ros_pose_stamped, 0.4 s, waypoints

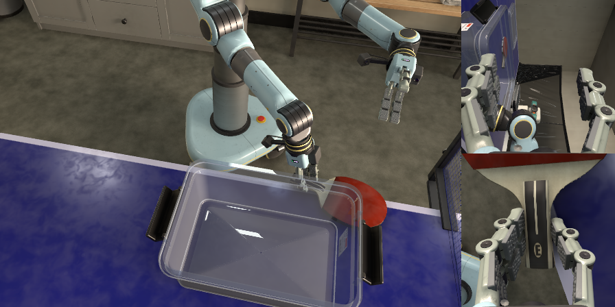R 688 -209 11, 27 14 -95, 47 -88 0, 26. L 738 -43 260, 60 -80 0, 0 0 100, 80. Camera 1048 -696 885, -51 34 -79, 55 84 1
right_pose: {position: {x: 0.6877, y: -0.2086, z: 0.0112}, orientation: {x: -0.959, y: -0.239, z: -0.148, w: 0.036}}
right_gripper: {position: 0.0263}
left_pose: {position: {x: 0.7381, y: -0.0425, z: 0.2605}, orientation: {x: 0.671, y: 0.225, z: 0.224, w: 0.670}}
left_gripper: {position: 0.0800}

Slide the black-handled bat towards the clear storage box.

right_pose: {position: {x: 0.6881, y: -0.2087, z: 0.0145}, orientation: {x: -0.959, y: -0.240, z: -0.151, w: 0.033}}
right_gripper: {position: 0.0485}
left_pose: {position: {x: 0.7382, y: -0.0425, z: 0.2602}, orientation: {x: 0.671, y: 0.225, z: 0.224, w: 0.670}}
